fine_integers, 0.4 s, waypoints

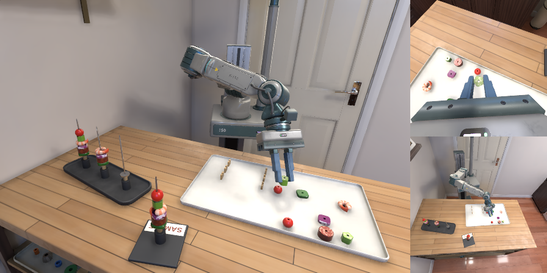R 739 89 123, 56 13 -82, 23 -97 0, 21. Camera 1259 -87 471, -90 -5 -42, -7 100 3
73940,8880,12339,-29077,-3465,-9244,2101

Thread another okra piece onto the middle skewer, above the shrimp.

71435,-1729,14349,-30057,611,-9435,1977
